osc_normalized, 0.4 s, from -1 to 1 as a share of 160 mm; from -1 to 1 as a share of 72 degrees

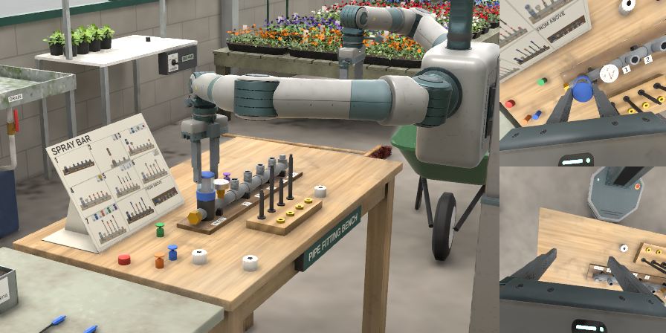R 440 -282 269, 0 0 -100, 0 100 0, 128. L 658 297 141, 0 0 -100, -36 -93 0, 48. Base. Camera -354 2110 842, 41 -86 -31, -90 -44 0

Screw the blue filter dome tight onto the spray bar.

[0.000, 0.000, 0.000, 0.000, 0.000, 0.000, -1.00, 0.000, 0.002, 0.006, 0.000, 0.000, 0.002, 0.06, 0.000, 0.000, 0.000]
